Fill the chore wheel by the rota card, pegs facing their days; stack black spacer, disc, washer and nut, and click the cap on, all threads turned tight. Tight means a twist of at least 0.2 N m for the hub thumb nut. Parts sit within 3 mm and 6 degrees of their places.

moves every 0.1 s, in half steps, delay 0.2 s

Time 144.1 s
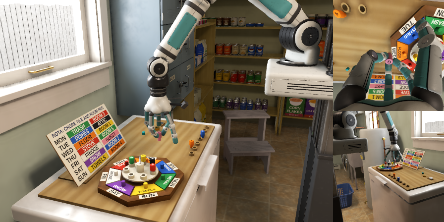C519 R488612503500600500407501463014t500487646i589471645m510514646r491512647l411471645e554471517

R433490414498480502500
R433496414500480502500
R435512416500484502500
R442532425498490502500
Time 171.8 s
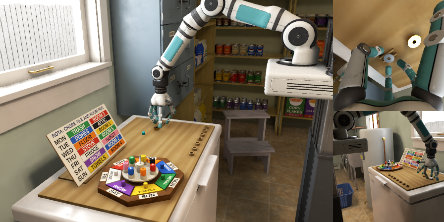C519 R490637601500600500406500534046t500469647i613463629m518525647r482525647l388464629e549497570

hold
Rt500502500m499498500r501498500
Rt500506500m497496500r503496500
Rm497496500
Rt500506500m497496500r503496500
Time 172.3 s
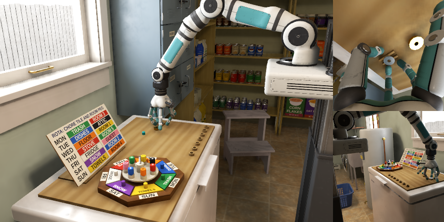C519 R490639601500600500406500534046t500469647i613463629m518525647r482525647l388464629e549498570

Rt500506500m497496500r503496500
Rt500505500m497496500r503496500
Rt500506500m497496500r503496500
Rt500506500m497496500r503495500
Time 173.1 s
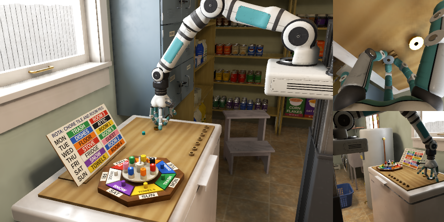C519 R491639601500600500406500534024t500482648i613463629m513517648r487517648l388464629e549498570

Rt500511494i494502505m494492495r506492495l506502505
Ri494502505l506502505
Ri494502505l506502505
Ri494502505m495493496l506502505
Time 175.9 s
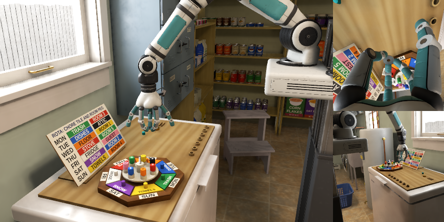C519 R480613520501600501507501400022t500483646i589471645m512516646r488516646l411471645e550476524

R489480402498424500500
R491480400498424500500
R489484400498426502500
R489498402500438502500
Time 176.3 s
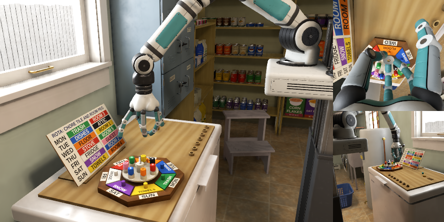C519 R477608498501600500561500421022t500483646i589471645m512516646r488516646l411471645e551477514

R491518404500454500500
R494534427498472500500
R498542462498488500500
R501534490r507494496
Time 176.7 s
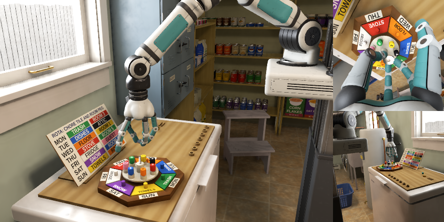C519 R474609476501600501590500457022t500483646i589471645m512516646r488516646l411471645e550483503

R502516500
hold
hold
hold
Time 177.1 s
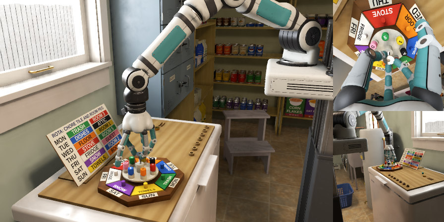C519 R474616471501600500592499462022t500483646i589471645m512516646r488516646l411471645e548489500

hold
R504496502
R504494504
hold
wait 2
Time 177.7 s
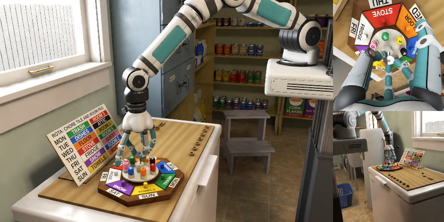C519 R474616471501600500592499461022t500483646i589471645m512516646r488517646l411471645e548489500

R502500500
R502504502
R502506502
R502506502
R502506500
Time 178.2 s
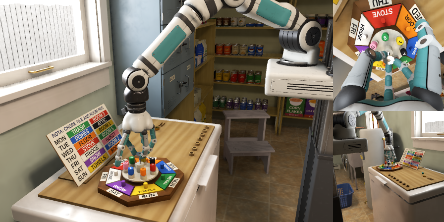C519 R474616471501600500592499461022t500483646i589471645m512516646r488517646l411471645e548489500

R502508500
hold
R504502502
hold
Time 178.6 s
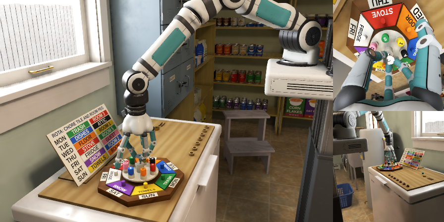C519 R474618471501600500592499461022t500483646i589471645m512516646r488517646l411471645e547491500

hold
hold
R502510500t500508497m495494497r505494497
R502524500t500506497m496495497r504495497
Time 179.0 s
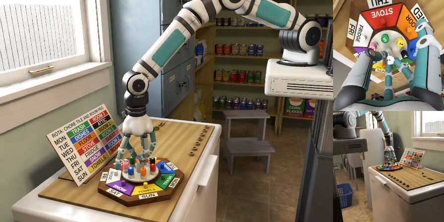C519 R474619471501600500592499461022t500483646i589471645m512517646r488517646l411471645e547491500

R504524502
R504514502t500505498i501500499m496496498r503496498l499500499
R504506502500500502500i503499498m497497498l497499499
R502500500t500504498i505499497r503497498l495499498
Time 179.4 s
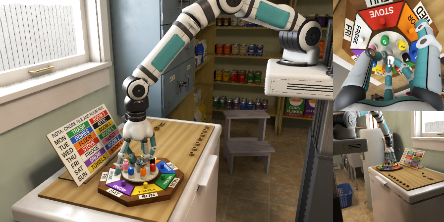C519 R474623471501600500592499461023t500482647i589471645m512517646r488517647l411471645e546494500

Ri506498497l493498497
Ri506498497l494498497
Rt500503499i503499498m498498499r502498499l497499498
Rt500501500i499500501m499499500r501499500l502500501
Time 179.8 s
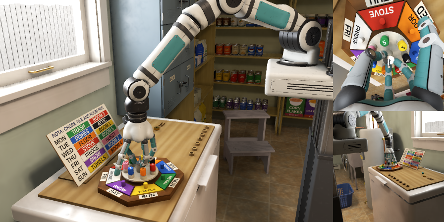C519 R474624471500600500592500461023t500482647i594469642m512517646r488517647l405469643e546494500

Rt500499500i496501502m500501500r499500500l504501502
Rm500501500r500501500
Rt500499500m501501500r499501500
Rt500499500
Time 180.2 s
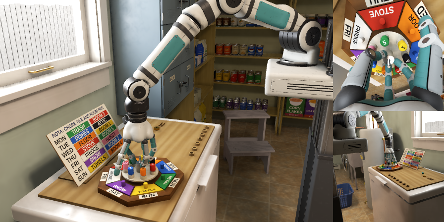C519 R474624471500600500592500461025t500481647i594469643m513518647r487517647l406469643e546494500

Rt500497500m502502500r498503500
Rt500493500i507498496m503504500r497504500l494498496
Ri512496493m502503500r498503500l487496492
Ri513496492r499501500l487496491
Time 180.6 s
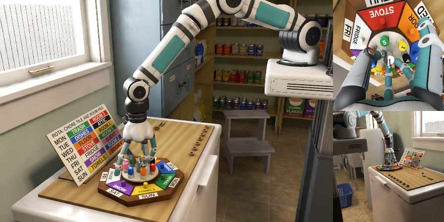C519 R474624471500600500592500461029t500479647i593470643m514519647r486519647l407469643e546494500

Ri512496491l488496491
Ri509497492
R504496502t500501499i507498494l492498493
R502484502l494498495
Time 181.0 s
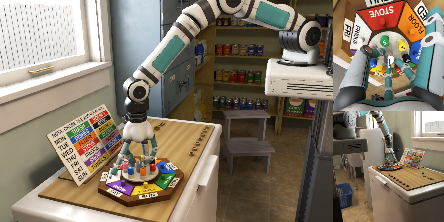C519 R474624471500600500592500461037t500473647i607465634m515521647r485521647l394465635e546494500

R502470500
R504460500
R504458500l499500499
R502460502l499500499
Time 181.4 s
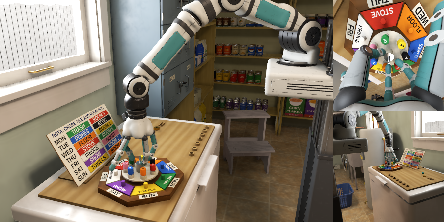C519 R474620471500600500592500461036t500475646i612463629m515521647r484521647l388464630e547492500

R502466502
R502480502
hold
hold
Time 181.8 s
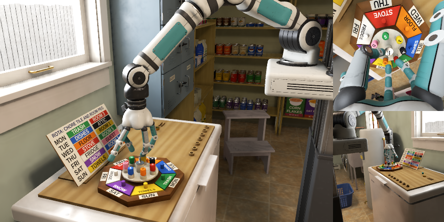C519 R474613471500600500592500461036t500475646i612463629m515521647r484521647l387464629e549487501

Rt500499501
Rt500490503i497501503m505507502r495507502l504501503
Rt500470507i488504510m517524506r483524506l512504510
Rt500450503i479507514m530541503r470541503l521507514
Rt500449497i476508514m532544497r468544497l523507514
Rt500464494m523532494r477532494
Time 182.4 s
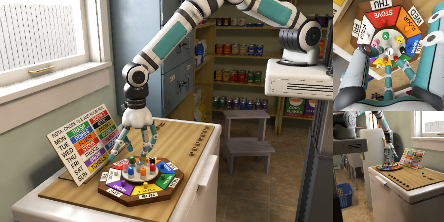C519 R474613471500600500592500461054t500464650i610464632m520528650r480528650l391465632e549487501

Rt500480494i491503504
Rl504501502
Rt500497499
Rt500501500
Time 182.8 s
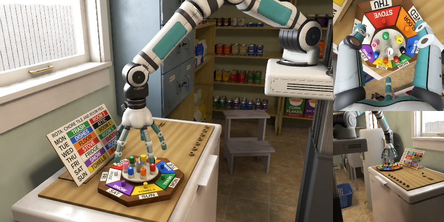C519 R474613471500600500592500461158t500412647i587472646m551571648r449571648l413471646e549487501

R505496513t500510500i496501500m498497499r502498499l504502500
R507494531t500513501i492502501m496494500r504495500l507503500
R508496557500504500500t500512500i490503500m495492500r506492500l509503500
R511502584500512500500t500509500i490503500m494492500r506492500l509503500
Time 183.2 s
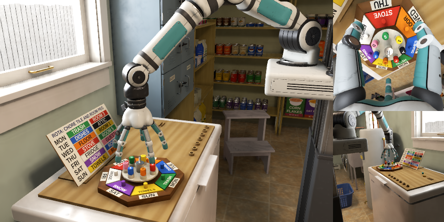C519 R474612472500600500592500461158t500412647i585472646m552572647r448572647l415472647e549486501

R511504598500518500500i490504500m494492500r506491500l510503500
R513504602500520500500t500504500i490504500m494492500r506491500l510503500
R513506600500522500500t500504500i489504500m494492500r506491500l510503500
R513506600500524500500t500505500i489503500m494491500r506491500l510503500
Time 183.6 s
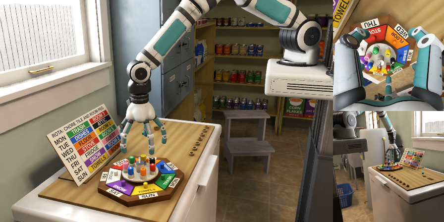C519 R475613488500600500589500454135t500426647i572476647m545562647r455562647l427476647e549482509

R513506600502526500500t500506500i489503500m494491500r506491500l510503500
R513506602502526500500t500507500i489503500m494491500r507491500l510503500
R513506600500524500500t500508500i489504500m493491500r507491500l510504500
R513506600500524500500t500508500i489504500m493491500r507491500l511504500
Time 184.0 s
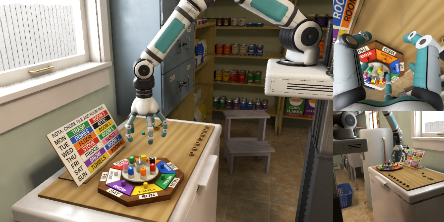C519 R477615510500600500579500439115t500431647i560480647m538552647r462552647l439480647e548479520

R513506600502524500500t500508500i489504500m493491500r507491500l511504500
R513508602502524500500t500508500i489504500m493491500r507490500l511503500
R511508602500524500500t500509500i488504500m493490500r507490500l511503500
R511508600500524500500t500510500i488504500m493490500r507490500l512504500
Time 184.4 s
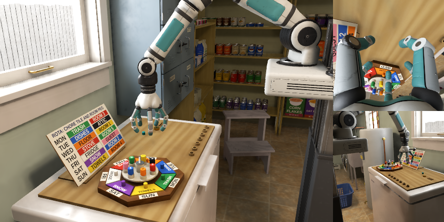C519 R480617532500600500567500426092t500441647i547485647m530542647r470541647l451484647e548478531

R513506600502524500500t500511500i489503500m493490500r507490500l512504500
R513506600502526500500t500511500i495502500m496495500r504495500l506502500
R513510600500526500500t500511499i496501499m496495499r503495499l506502499
R513516600500524500500t500511500
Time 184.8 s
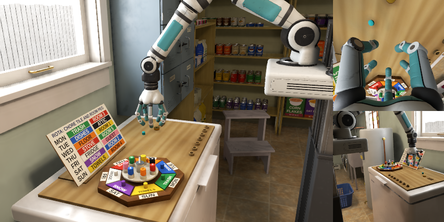C519 R482619554500600500552500415065t500453647i534489647m522531647r478530647l464488647e549479543

R511526594502520500500t500502500i496501499m498497499r502497499l504501499
R510540586502514500500t500502499i493502498m496494498r504494498l507502498
R509548563500508500500t500502500i500500501m500499500r501500500l501500500
R506548535t500501500i501500500r500501500
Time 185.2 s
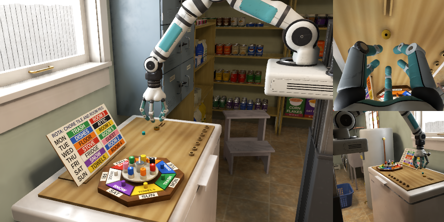C519 R484623575501600500536500407050t500465647i530490646m519526646r481525646l469490646e549484554

R503534512t500504499i498501499m498498499r502498499l503501499
R502514502502500502500t500501500i502499500m501501501r499502501l499500501
Ri501500500m500501500r499501500l499500500
Rt500503499i497501499m498497499r502498499l503501499
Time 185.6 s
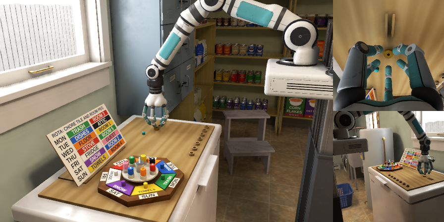C519 R485633584501600499532499405047t500466646i528491646m518524646r483524646l472491646e547493560

Rt500503499
R502504500t500502501i499500501m499498501r501499501l502501501
R504514498t500502501i499500501m499498501r501498501l502501501
R504520498t500503501i498500501m499498501l502501501
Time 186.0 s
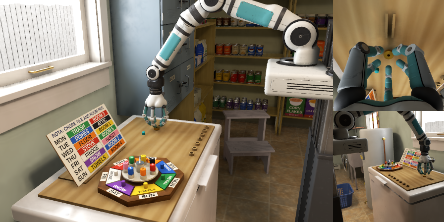C519 R485633584500600500532500405041t500469645i526492645m516522645r484523645l474491645e547492560

R502524500t500505500m497497500r502497500l504501500
R502518500t500505500i496501500m497497500r502497500l504501500
Rt500505500m497497500r502497500l504501500
Rt500505500i496502500m497496500r502497500l504501500
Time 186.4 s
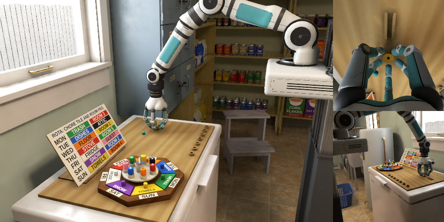C519 R485637584500600500532500405036t500472647i524492646m515520646r485521646l476492646e545496560

Rt500505500i496502500m497496500r502497500l504501500
Rt500505500m497496500r502497500l504501500
Rt500503500i496501500m500499500r502497500l505502500
Rt500501499i499500500m499499499r500499500l501500499
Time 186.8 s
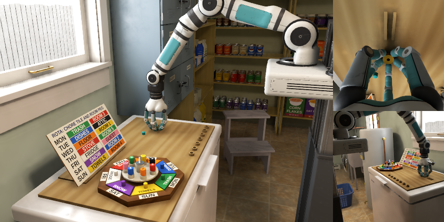C519 R485638584500600500532500405027t500478647i521493646m512516647r487518646l480494647e545496560

Rt500504497i495502497m496494496r503496497l506502496
R502488500t500508495i490503494m492489493r506491494l511503493
R502466496t500511495i487504493m491487492r508489493l514504493
R499448476500496500500t500510496
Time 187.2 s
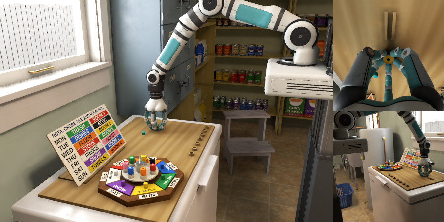C519 R485638584500600500532500405025t500479647i520494647m511516647r488517647l481494647e545496560

R496440443500490500500
R493446417500480500500
R493456403500468500500i489505494
R493466399500460500500
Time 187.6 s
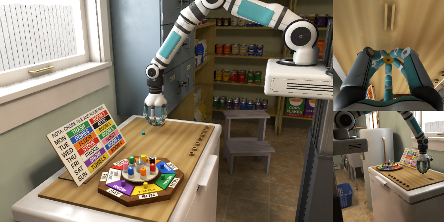C519 R484629578500600500536500407022t500480646i518494646m510515646r489516646l482494646e547488556

R492470396498458500500
R492472396498458498500
R493472399500458500500
R493474399500456500500
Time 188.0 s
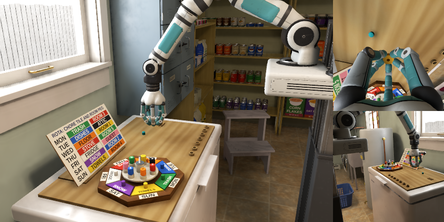C519 R482620553500600500563500422022t500480646i518494646m510515646r489516646l482494646e548480541

R494474397498456500500
R494474397498458500500
R491472398498458500500
R491472398498458500500
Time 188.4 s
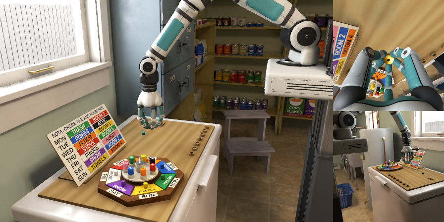C519 R480616533500600501582500443022t500480646i518494646m510515646r489516646l482494646e549477531

R494474397498458500500
R494474397500458500500
R491472398500458500500
R494474397498458500500
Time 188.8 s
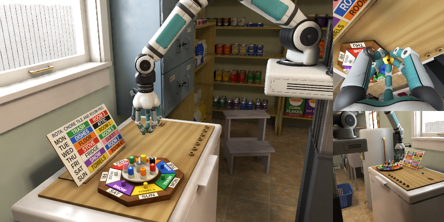C519 R478610510501600500596500472022t500480646i518494646m510515646r489516646l482494646e550476520

R494478397498458500500
R493492399498464500500
R493512403498472502500i489505494m493488493r506489494l514503492
R496530425500482502500
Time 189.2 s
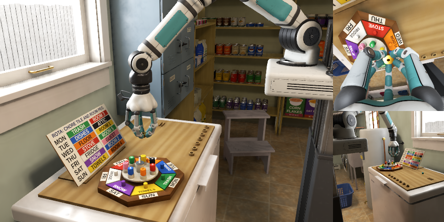C519 R476605487501600501600499504022t500480646i518494646m510515646r489516646l482494646e552478509

R499540460
R501536488
R502516500498500500500
hold
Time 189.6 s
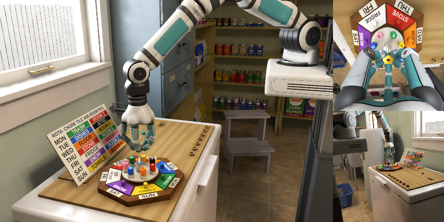C519 R474611471500600501598500519022t500480647i518494646m510515646r489516646l482494646e550485501

hold
R504498500
hold
hold
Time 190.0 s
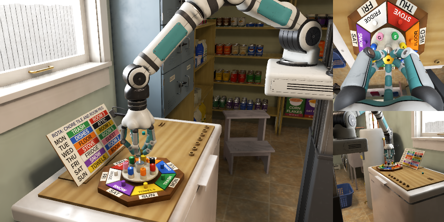C519 R474614471500600500598499519022t500480647i518494646m510515646r489516646l482494646e549487500

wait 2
R502500500
R502504500
R504508500
R504508502
R504508502
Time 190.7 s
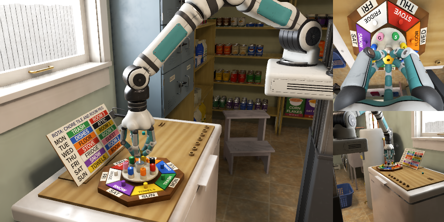C519 R474615471500600500598499519022t500480647i518494646m510515646r489516646l482494646e549488500

R504510502
R504510500
R502508500
R502508500
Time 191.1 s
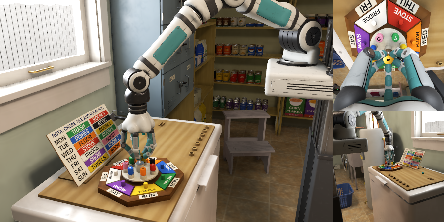C519 R474617471501600500598499519022t500480647i518494646m510515646r489516646l482494646e548489500

R504508500
R504508500
R504508500
R504506500
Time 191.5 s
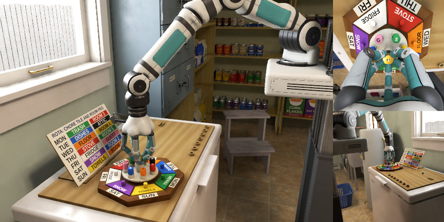C519 R474619471500600500598500519022t500480647i519494646m511515646r489516646l482494646e547491500

hold
hold
R502502500500516500500t500510494m493489494r506490494l513504493
R504504500500538500500
R504504500500566500500
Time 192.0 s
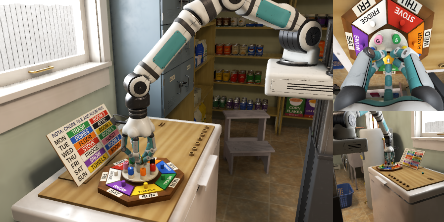C519 R474620471500600500598500519022t500480647i519494646m511515646r489516646l482494646e547491500

R504504500500592500500
R504504500500604500500
R504504502500606500500
R504504502500606500500
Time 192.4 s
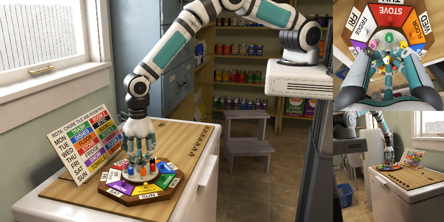C519 R474621471500600500596500473022t500480646i519494646m511515646r489516646l482494646e547492500

R504504500500606500500
R504504500500606500500
R504504502500606500500
R504504502500606500500
